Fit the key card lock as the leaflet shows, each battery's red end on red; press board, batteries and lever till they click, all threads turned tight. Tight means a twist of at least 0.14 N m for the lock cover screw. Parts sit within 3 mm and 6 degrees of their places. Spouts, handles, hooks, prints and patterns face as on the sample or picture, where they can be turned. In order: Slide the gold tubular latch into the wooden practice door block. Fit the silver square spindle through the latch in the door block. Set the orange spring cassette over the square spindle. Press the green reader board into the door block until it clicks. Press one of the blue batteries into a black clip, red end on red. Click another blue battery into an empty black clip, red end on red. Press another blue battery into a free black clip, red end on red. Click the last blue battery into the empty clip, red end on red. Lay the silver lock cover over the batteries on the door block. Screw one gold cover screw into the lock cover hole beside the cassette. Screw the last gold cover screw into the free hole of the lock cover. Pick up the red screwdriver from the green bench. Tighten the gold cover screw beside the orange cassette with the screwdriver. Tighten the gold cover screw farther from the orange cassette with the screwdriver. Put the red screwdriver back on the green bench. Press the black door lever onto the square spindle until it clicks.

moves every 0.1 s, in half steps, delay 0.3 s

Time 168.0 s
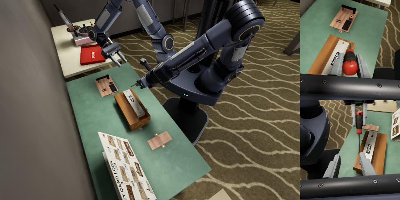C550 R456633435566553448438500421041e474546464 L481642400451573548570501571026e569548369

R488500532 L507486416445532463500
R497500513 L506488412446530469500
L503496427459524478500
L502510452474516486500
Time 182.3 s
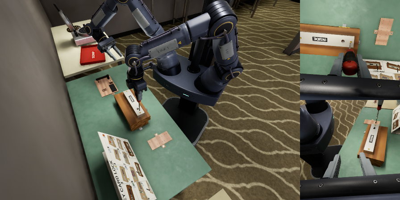C550 R448633449567553448438500421041e467551465 L482638373500600500552500414026e555551379

L470492558500402500500
L471496555499400502500
L473498553499402502500
L473500553500402500500
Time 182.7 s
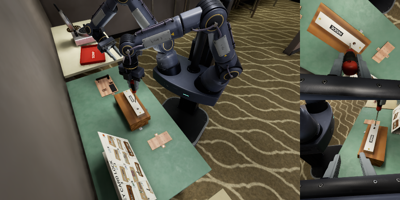C550 R448633449567553448438500421041e467551465 L475633385500600500591500458026e550551390

L471502555500402500500
L470506560501402502500
L469510562501404502500
L470514558500414500500
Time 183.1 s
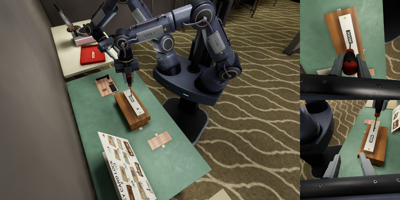C550 R448633449567553448438500421041e467551465 L469633396500600500596500527026e544553402

L473520553500428500500
L483522536501450502500
L492522519501472502500
L500514506500488500500
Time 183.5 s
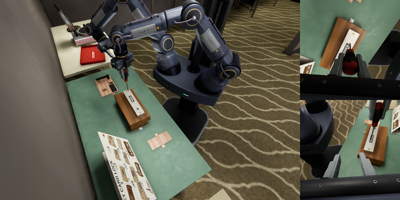C550 R448633449567553448438500421041e467551465 L463635407500600500564500577026e538559413

hold
hold
hold
L502502499
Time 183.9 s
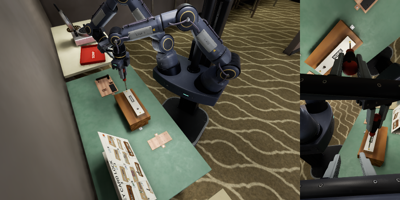C550 R448633449567553448438500421041e467550465 L459640413500600500536500593026e536563417

L502506499
L502508499
L502506501
L502504501
L502504501
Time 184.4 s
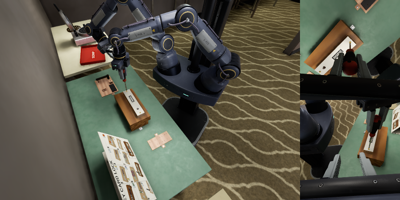C550 R448633449567553448438500421041e467551465 L459641413500600500536500593026e535563417

L502506499
L504508499
hold
hold
hold
